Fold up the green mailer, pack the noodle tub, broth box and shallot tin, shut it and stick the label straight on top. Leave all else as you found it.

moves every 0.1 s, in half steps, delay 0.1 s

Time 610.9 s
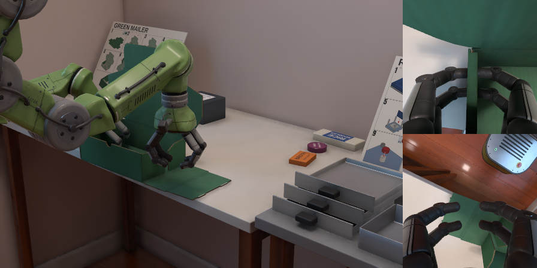C519 R483630562500600500402500522029t518478631i518523631m482522631r482478630e429585510 L434643651531584545576507435005t520515629i518494628m482495629r482516627e355595574

R472546457 L475508514
R476550459 L489514504
R475552464 L497520500
R476548469500500500500 L497524500
R484530481 L496526499
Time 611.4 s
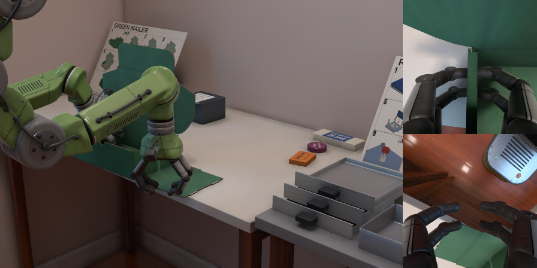C519 R477642553500600500402500517029t518478631i518523631m482522631r482478630e422589502 L431643652531584545575507435005t520515629i518494628m482495628r482516626e354595574

R494512495
hold
hold
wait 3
R502498504
hold
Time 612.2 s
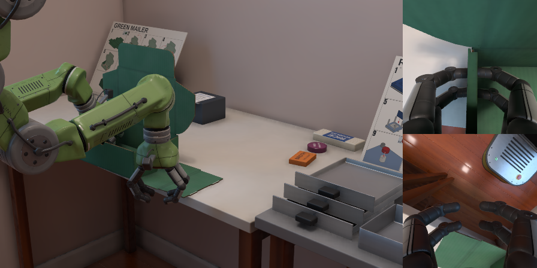C519 R475644551500600500402500517029t518478631i518523631m482522631r482478630e419591500 L432643652531584545575507435005t520515629i518494628m482495628r482516626e355595574

R502500504
hold
hold
R498500499 L498514499
R495500494 L498502499
R493500492 L497500498504502498500
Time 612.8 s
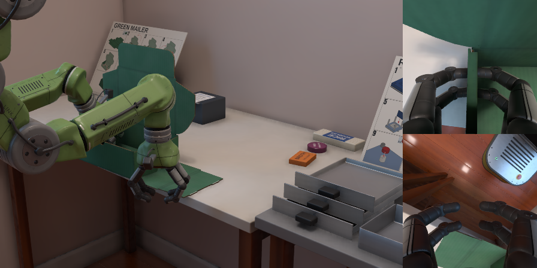C519 R476644551500600500401500517029t518478631i518523631m482522631r482478630e419591500 L432643652531584544575507435005t520515629i518494628m482495628r482516626e355595574

R493500490500502500500 L496500495504504498500
R494498488 L494500491504506498500
R494498488 L493500490504508498500
R495500494 L494502491503508500500
L496504495501506498500
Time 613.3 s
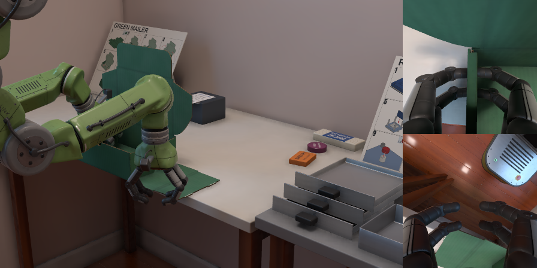C519 R474644549500600500402500518029t518478631i518523631m482522631r482478630e417591498 L431643651533584544573507432005t520515629i518494628m482495629r482516627e353595572

L497508498
L497514498
L497520498
L497524498
L497526498
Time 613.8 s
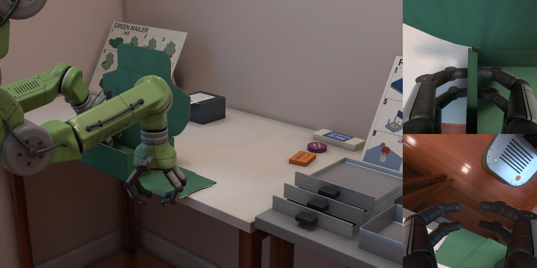C519 R474644548500600500402500518029t518478631i518523631m482522631r482478630e417591498 L431643651533584543572507430005t520515629i518494628m482495628r482516626e353595573

hold
hold
R505532504
R506562505
R506556509
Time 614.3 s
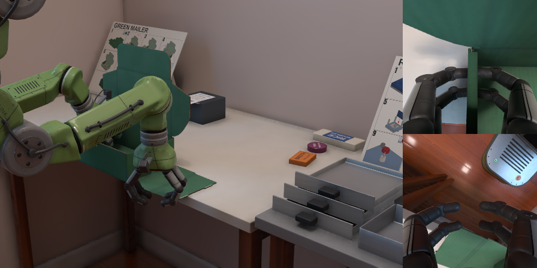C519 R474646549500600500402500518029t518478631i518523631m482523631r482478630e417591498 L431643651534584543572507430005t520515629i518494628m482495628r482516626e353595573

R505532516
R508512533
R507498543500498500500
R509462532500490500500
R508430513503480500500
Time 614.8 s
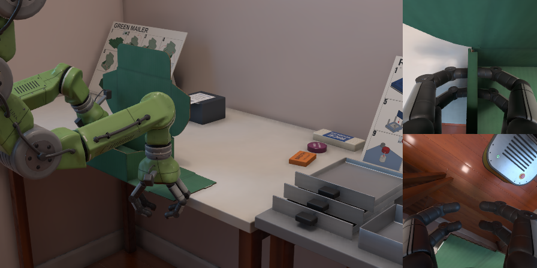C519 R476654555500600500401500517029t518478631i518523631m482523631r482478630e422593502 L431643651533584543572507430005t520515629i518494628m482495628r482516626e353595573

R501418508507470500500
R496422515507464500500
R493432520507462500500
R489440524506462499500
R485446526504462495500
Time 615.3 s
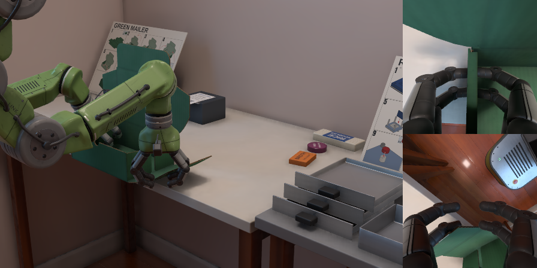C519 R476636558500600505400500492029t518478631i518523631m482523631r482477630e422588503 L431643651534584543571507430005t520515629i518494628m482495628r482516626e353595573

R480452530505460494500
R476458532505460494500
R474466535503462492500
R471474536503464490500
R470480537503464490500
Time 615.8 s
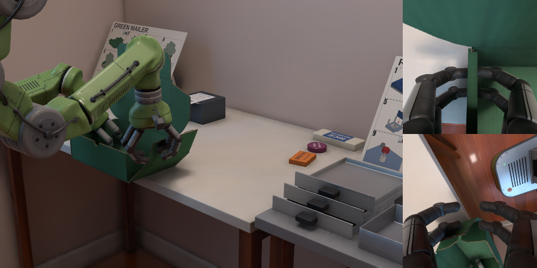C519 R470623566504599510411508455029t518478631i518523631m482523631r482477630e422584503 L431643651534584543572507430005t520515629i518494628m482495628r482516626e353595573

R467486540503462490500
R466488542501462488500
R469490542501464488500
R476492539503464490500
R488498533504462491500
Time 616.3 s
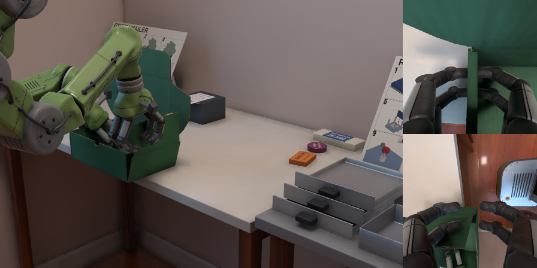C519 R462619576510599514430517431029t518478631i518523631m482523631r482477630e421583504 L431643651534584543571507430005t520515629i518494628m482495628r482516626e353595573

R496502525506462492500
R503504520506462495500r500500501
R505508516505462496500e500496497
R507510518505462496500
R506510519506462495500
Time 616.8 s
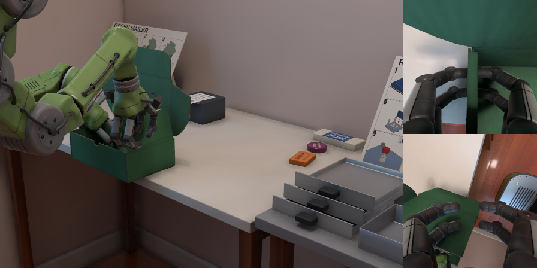C519 R461619582510597522459524412029t518478631i518523631m482523631r482478631e421584505 L431643651534584543571507430005t520515629i518494628m482495628r482516626e353595573

R506510519506462495500r500499500
R507508520506462495500
R507508520506464492500
R507510520507464490500r500498500
R506510519507464490500
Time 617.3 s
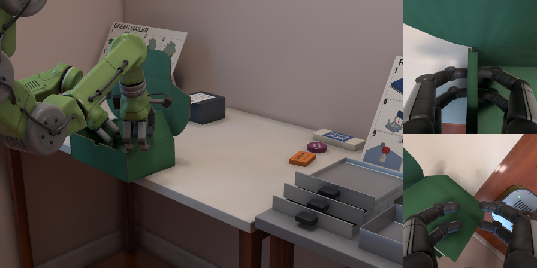C519 R463622587506595531495531405029t518478631i518523631m482523631r482479630e422585505 L431643651534584543571507430005t520515629i518494628m482495628r482516626e353594573

R507510520508464493500
R507510520508462493500r500497501
R507508520507462490500
R507508520507464490500r500497501
R506508522506464489500
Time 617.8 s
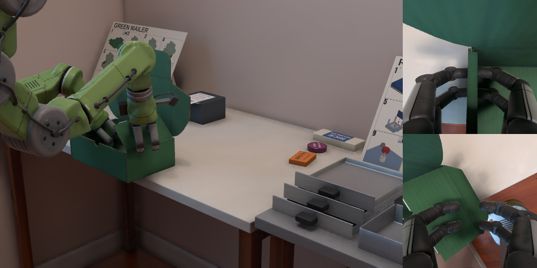C519 R465624592501592538530537412029t518478631i518523631m482523631r482479630e423585507 L431643651534584543571507430005t520515629i518494628m482495628r482516626e353594573

R505506524505464486500r500496502
R505506524504466488500
R506508525504466488500r500495503
R506508525505464486500
R508516523503468482500r500495503
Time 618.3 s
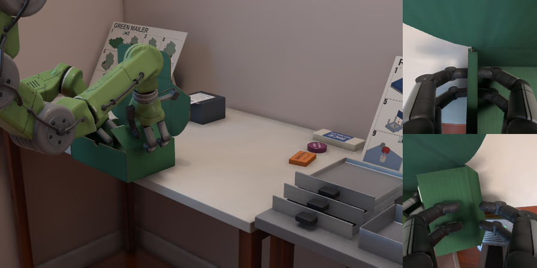C519 R466625598497591542560536429029t518478631i518523631m482523631r482478630e426585510 L431643651534584543571507430005t520515629i518494628m482495628r482516626e353594573

R510524523500474480500
R512536521496488472500r500496503
R513544522494502465500
R513548522495512464500r500499502
R514544521496514465500r500501502
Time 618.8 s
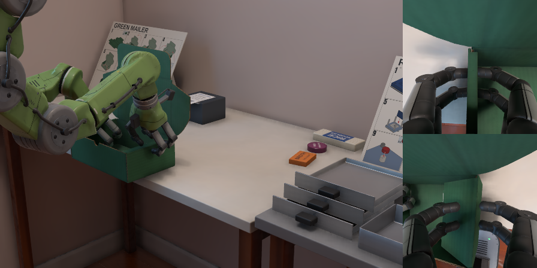C519 R469632603512591540576518437029t518478631i518523631m482523631r482473632e425587512 L431643651534584543571507430005t520515629i518494628m482495628r482516626e353594573

R509530512498510476500r500503501
R505514504r500505500
Rr500506499
R503502500501500498500r500506498
Rr500506498
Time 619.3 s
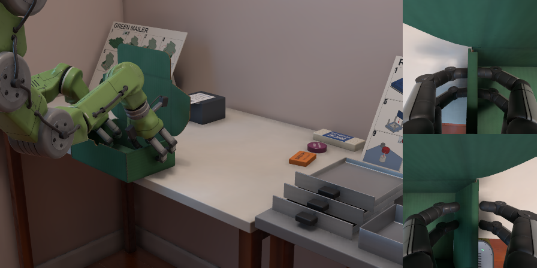C519 R471636605526589538574507433029t518478631i518523631m482523631r482473633e424589511 L431643651534584543571507430005t520515629i518494628m482495628r482516626e353594573

R502502501r500507497
R503504502500502497500t500502500i500497500m500497500r500505498
R510512503500504490500t500504500i500495500m500496500r500503498
R518522506503506482500i500495500m500495500
R518526506502508481500t500503500i500495500m500495500r500501499
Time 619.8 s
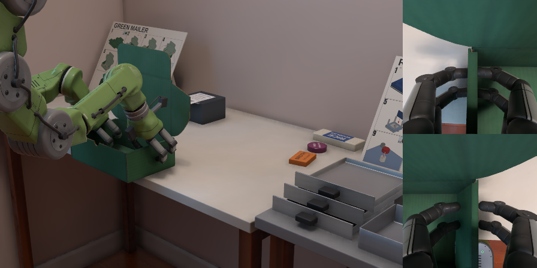C519 R472638605531587538573504432023t518480631i518519631m482520631r482476631e423590511 L431643651534584543571507430005t520515629i518494628m482495628r482516626e353594573

R515524506499508484500t500502500i500495500m500495500
R512516504498506489500t500498500i500495500m500495500
R509512502496504495500i500498500m500498500r500501500
R506508499497502498500t500507496i500489494m500489494r500514495
Rt500516491i500480486m500479486r500526486
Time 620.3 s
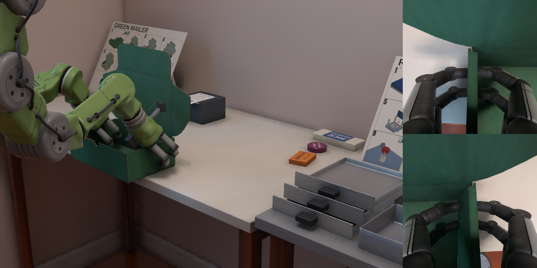C519 R475641607541583536569497428020t518479631i518515631m482515631r482473631e423590512 L431643651534584543571507430005t520515629i518494628m482495628r482516626e353594573

Rt500522486i500473478m500473478r500534478
R503504500t500520488i500473480m500474480r500532480
Rt501515493i500477484m500477484r500517493
hold
Ri500476483m500476483
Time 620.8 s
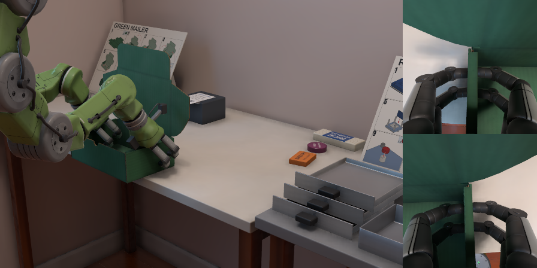C519 R475641606542583536569496428005t518488628i518509628m482509628r482488625e423590512 L431643651534584542571507430005t520515629i518494628m482495628r482516626e353594573

Rt500514490i500475480m500475480
Rt499513491i500477482m500477482r500515492
R499506504t499509493i500481487m500482487r500510496
R499510504t500506495i500486490m500486490r500505499
R499516504t501504497i500488493m500488493r500502501
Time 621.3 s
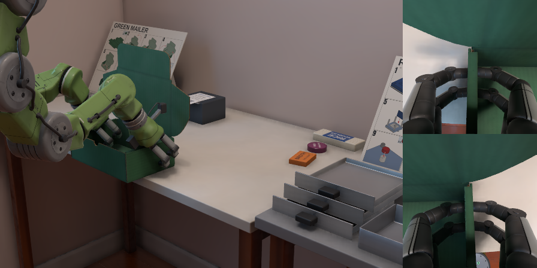C519 R475641606542583536569496428005t518488629i518509629m482509629r482488626e423590511 L431643651534584543571507430005t520515629i518494628m482495628r482516626e353594573

R500524503t500503497i500491494m500491494r500501501
R500530503t500502499i500493496m500493496r500500501
R500534503i500494497m500494497r500503498
R500530500t500502500i500495499m500496499r500503498
R500532500i500496499r500502499
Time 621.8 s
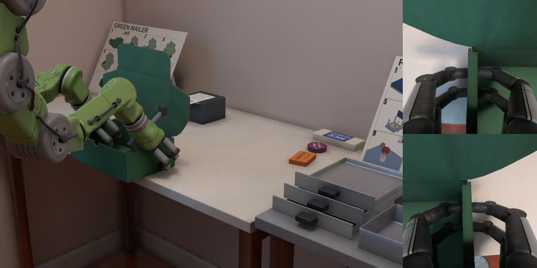C519 R476643606542583536570496428005t518486628i518508627m482508627r482486628e423591512 L431643651534584543571507430005t520515629i518494628m482495628r482516626e353594573

R500534500
Rm500496499r500501500
Rt500501500i500496499
Rm500497499
Ri500497499
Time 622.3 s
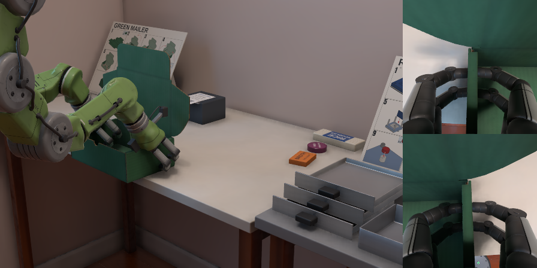C519 R476644606541584536570497428006t518486628i518508628m482508628r482486628e423591512 L431643651534584543571507430005t520515629i518494628m482495628r482516626e353594573

hold
hold
R500516500t500506497i500490494m500490494r500508496 L497512498
R502504501t500512493i500481487m500481487r500517489 L500502500
R512500504t500516490i500477482m500477482r500521485 L512500501
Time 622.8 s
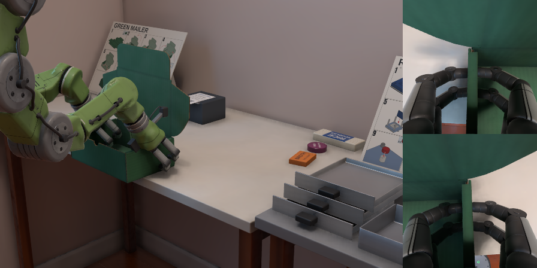C519 R476644606540585535570496428005t518487628i518508628m482508628r482487627e423591512 L431643651533584542571507430005t520515629i518494628m482495629r482516627e353594573

R525500504 L526500502
R538502503 L538500499
R546502502 L547500498
R553502503 L553500500
R556502502 L557502501
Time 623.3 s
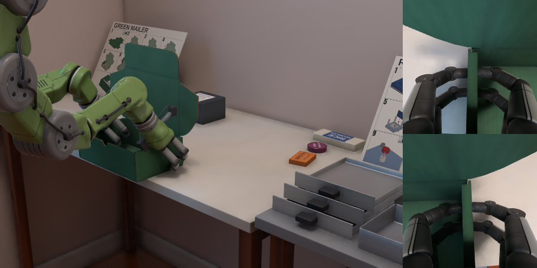C519 R483643607541584535570496428005t518487628i518508628m482508628r482486628e425590514 L438643651533584543571507430005t520515629i518494628m482495629r482516627e357594576

R555502504 L554502501
R552502504 L550500500
R543502503 L543500500
R533502502t500512493i500482487m500482487r500517489 L534500498t499486491i500518486m500518485r500486491
R519502502t500504498i500493496m500493496r500506497 L520500497t499495498i500507496m500507496r500495498
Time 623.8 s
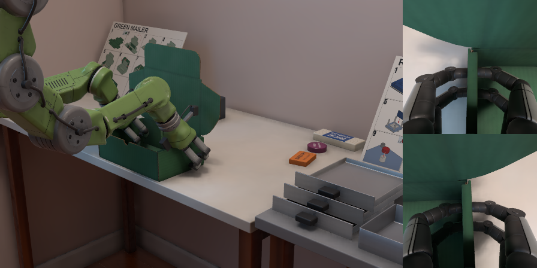C519 R497644607541584535570496428005t518487628i518508628m482508628r482486628e431589520 L452643652533584543571507430005t520515629i518494628m482495629r482516627e368592582

Rt500499500i500500501m500500501r500499500 Lt500501500i500500501m500500501r500500501
Rt500499500i500501500m500501500 Lt500502500i500499500m500499500r500501500
R498502499t500498500i500502500m500502500r500498500 Lt500503500i500498500m500498500r500502500
Rt500498500i500503500m500502500r500498500 L500502497503500500500t500503500i500498499m500498499r500503499
Rt500494500i500508500m500508500r500494500 Lt500505501i500493500m500493500r500506501
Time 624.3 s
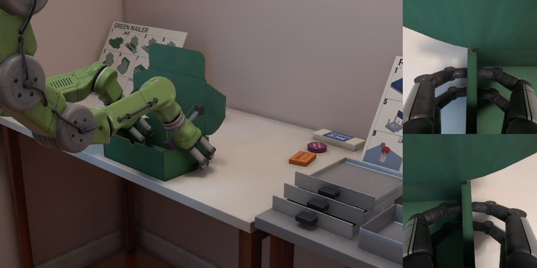C519 R499643608541584535570496428008t518485629i518509629m482509629r482485628e432589520 L454643652534584543571507430009t520516630i518492629m482493629r482517627e369592582

Rt500494501i500511501m500511501r500492501 Li500487501m500486501r500507502
Rr500494502 Lt499502500i500489501r500505502
Rt500499501i500506501m500506501r500497502 Lt499500500i500493501r500501502
Ri500503501m500503501r500501501 Lr500499502
Lr500497501
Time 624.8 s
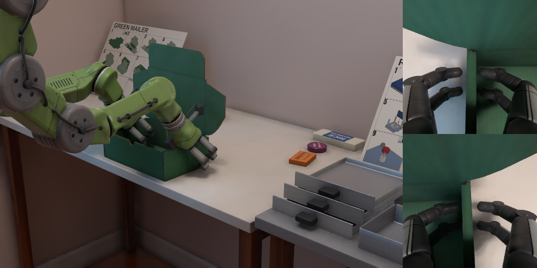C519 R499643608541584535570496428026t518479630i518520630m482520630r482477630e432589520 L454643652534584543571507430025t519521630i518479630m482479630r482524630e368592582

hold
Lt500501500r500498500
R497494498r500500501 L498494496501500498500
R487452490501498506500 L492452484492500497500
R476406482500496510500 L484406471484500495500
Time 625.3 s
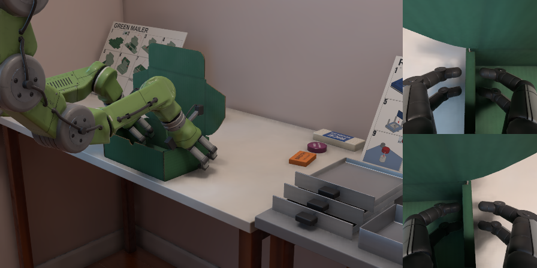C519 R498640607540585535570497429026t518479630i518521630m482521630r482479631e431588519 L453640651534584541571505430026t519521630i518479630m482479630r482521630e368591581

R465382466496496512500 L469384462483500500500
R460390450492502514500 L452392457485496506500
R462416441493518520500 L443416459481482508500
R467444440494536525500 L440444467475464506500
R476468442497554530500 L441468475470446503500
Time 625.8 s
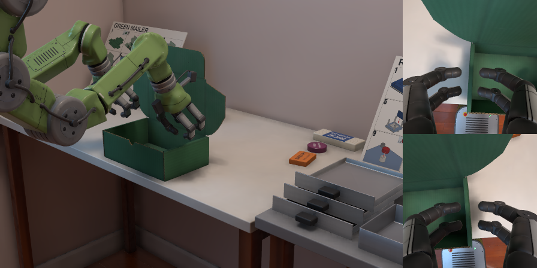C519 R489617594530591529562505421026t518479630i518521630m482521630r482479631e429582515 L441616641528591531579495439026t519522630i518479630m482479630r482521630e364586580

R482480444500566533500 L443480482467434500500
R486488442499572534500 L442486487466428499500
R489488442500572533500 L440490487467426498500
R489494444500574530500 L444496488471424498500
R491498448498576526500 L447500490474424501500
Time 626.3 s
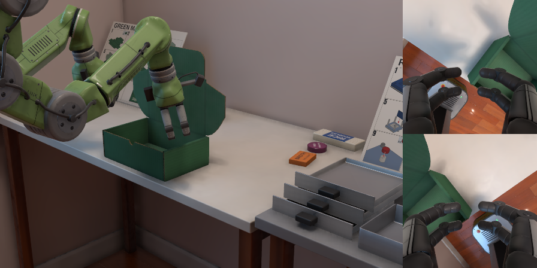C519 R485614579517597516501516401026t518479630i518521630m482521630r482479631e429580513 L426613637515597517599484501026t519522630i518479630m482479630r482521630e362584580

R493504450496578522500 L450504493478424503500
R496508452494578521500 L452508494479422504500
R498512453494578521500e504498501 L452512497479422504500e493486502
R498514456496572519500 L455514496481428506500
R497510470497546510500 L472510497489454504500
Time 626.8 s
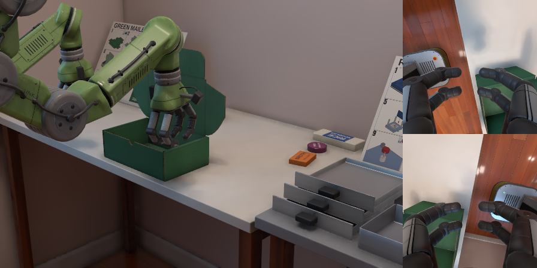C519 R484616567505600505436507424026t518479630i518521630m482521630r482479631e430579511 L413616635505600505575493566026t519522630i518479630m482479630r482521630e360581581

L490504497496482502500
R498498499499502502500
hold
hold
hold
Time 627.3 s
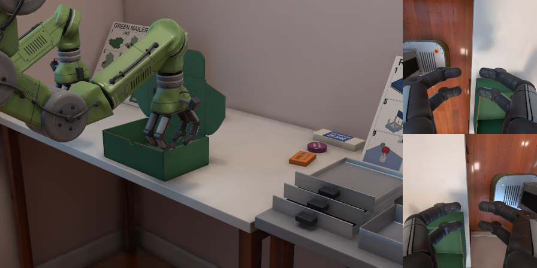C519 R484617566503600504430505429026t518479630i518521630m482521630r482479631e431579511 L412617635503600504570495572026t519522630i518479630m482479630r482521630e360581581

hold
R498498496
R496498495
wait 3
Lt500501502i500499502m500499502r500501502
Lt500509509i500490509m500490509r500510509
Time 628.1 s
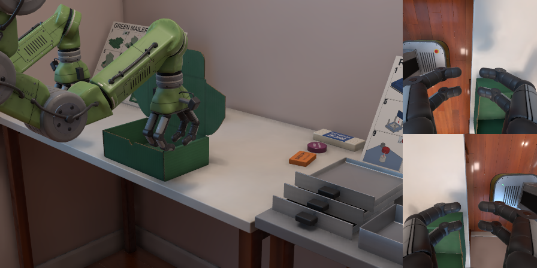C519 R483617565503600504430505429026t518479630i518521630m482521630r482479631e430579511 L412617635503600504570495571026t519522630i518479630m482479630r482521630e360581581

Lt500526516i500472517m500472517r500528517
Lt500538515i500457515m500457515r500543515
Lt500537508i500462508m500462508r500538508
Lt500527501i500473500m500474500r500527500
Lt500515498m500488498
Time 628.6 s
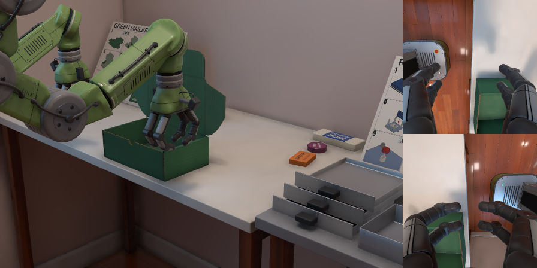C519 R483617565503600504430505429026t518479630i518521630m482521630r482479631e430579511 L412617635503600504570495571119t519567648i518432648m482431648r482569648e360581581

hold
Lr500501499
Rt501499502i500501502m500501502r500499501
Rt501490509i500510509m500510509r500490508
Rt500472517i500528517m500528517r500472516
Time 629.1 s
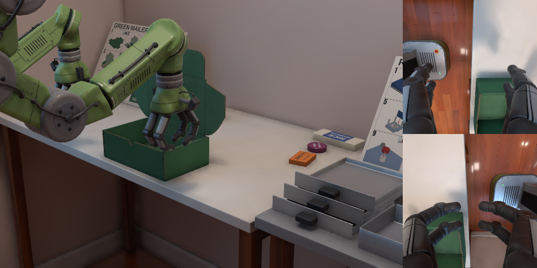C519 R483617565503600504430505429028t518478631i518522631m482522631r482478632e430579511 L412617635503600504570495571126t519574647i518427647m482426647r482573647e360581581

Rt500460515i500543515m500543515r500457515
Rt500463508i500538508m500538508r500462508
Rt500474500i500527500m500527500r500473500
Rt500486498m500512498
hold
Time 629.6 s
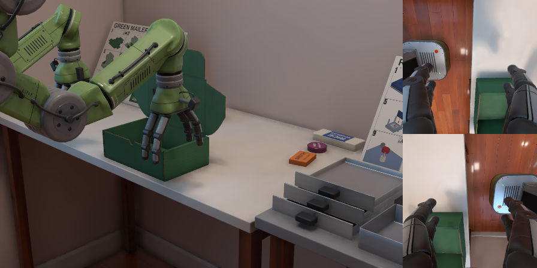C519 R483617565503600504430505429125t519430648i518571648m482571648r482429647e430579511 L412617635503600504570495571126t519574647i518427647m482426647r482574646e360581581

hold
R544500505501504498500t500509500i500496500m500496500r500504500 L474498535
R589500512502510497500t500513500i500490500m500490500r500510500 L450498570499500502500
R611498519502512497500i500489500m500489500r500511500 L439500587
R613498520502510497500t500508499i500490499m500490499r500510499 L444500581499500502500
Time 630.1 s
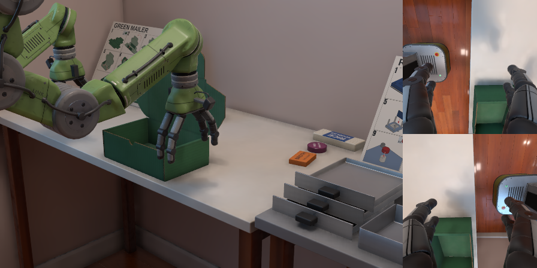C519 R498617567504600504427506432111t519438647i518565647m482564647r482435647e440578517 L404617647503600503570496571126t519574647i518427647m482426647r482574646e361580586

R612496517504510495500t500505499i500490499m500490499r500510499 L463500550499500502500
R611496516505512494500t500505500i500490500m500489500r500511500 L484498515
R610496513505512494500t500505500i500489500m500488500r500512500
R610496513505510494500t500506500i500490500m500495500r500506500e544488518 Le500488497
R611496516504510495500t500507500i500496500m500496500r500505500
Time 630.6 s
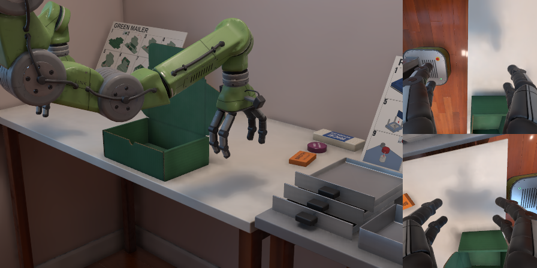C519 R525617572507600506421509439090t519445647i518551647m482550647r482450647e456574525 L400617653502600502570497571126t519574647i518427647m482426647r482574646e360579589

R605496517502510497500t500508500i500496500m500496500r500504500
R569494512t500500501i500493500m500492500r500509500
R523498502502504494500t500512500i500473497m500473497r500527497
Rt500501500i500499500m500499500r500500501
Rt500502499i500506500m500506500r500493500
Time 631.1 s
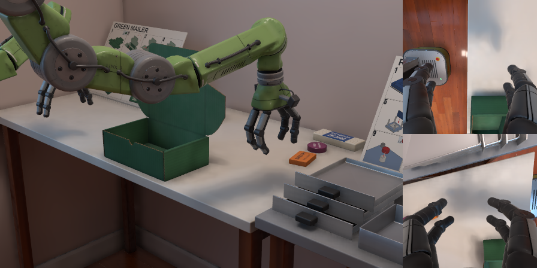C519 R542617574510599506418512444058t519458647i518532646m482532646r482468646e471566531 L400617653502600502570497572126t519574647i518427647m482426647r482574646e360577589

hold
Rt500499500
R500502503
hold
Ri500501500
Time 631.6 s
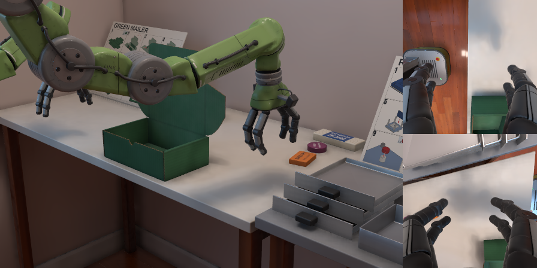C519 R542617575510599507418512444074t519454647i518545647m482545646r482454646e471567531 L400617653502600502570497572126t519574647i518427647m482426647r482574646e360577589

hold
hold
hold
B502500501
B507498502
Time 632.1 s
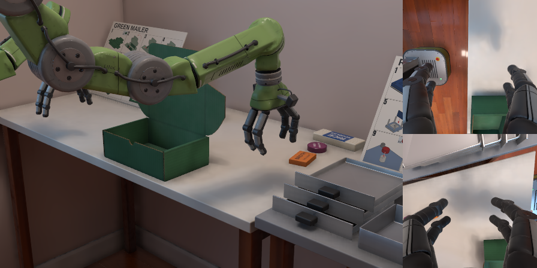C519 R542617575510599507418512444075t519454647i518545647m482545646r482454646e471567531 L400617653502600502570497572126t519574647i518427647m482426647r482574646e360577589

B516497504
L502500501 B524495507
B532494509
B539492511
B545491513
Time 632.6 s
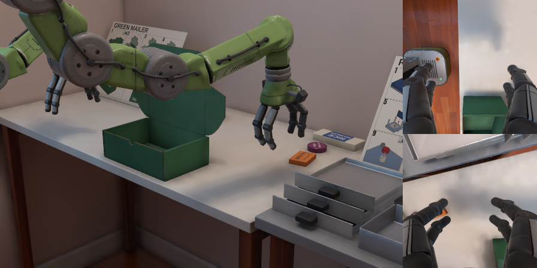C519 R552617587510599507419512442075t519454647i518545647m482545646r482454646e482566542 L407617662502600502568497573126t519574647i518427647m482426647r482574646e370577597

B549490515
B552489515
B555489515
B556489516
B555489516
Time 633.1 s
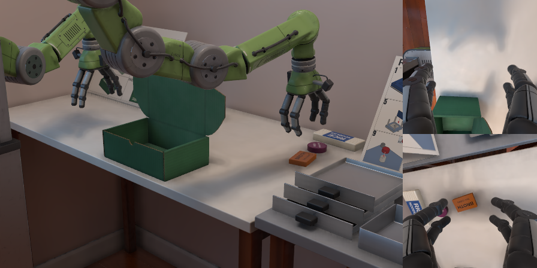C519 R571617614510599508423512438075t519454647i518545647m482545646r482454646e503567564 L423617680502600502564497577126t519574647i518427647m482426647r482574646e389577613

B553489516
B550490514
B545491513
B539492511
B533493510
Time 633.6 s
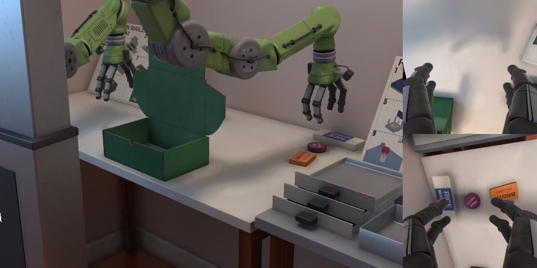C519 R587617639509599508426512434075t519454647i518545647m482545646r482454646e522567585 L436617698502600502560497580126t519574647i518427647m482426647r482574646e405577628

B526495508
B518497505
B509498502
hold
hold
